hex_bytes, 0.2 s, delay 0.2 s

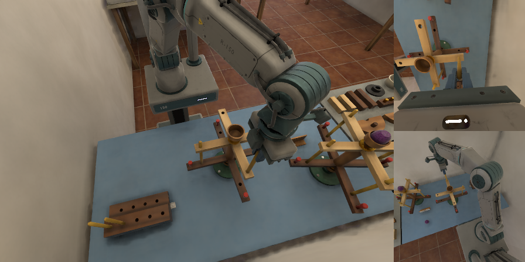R 140 425 192, -1 100 -1, 24 -1 -97, 12. Base. Camera 799, -4 84 54, 100 5 0

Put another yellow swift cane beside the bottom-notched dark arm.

7F87FD96B800800800E73800800800
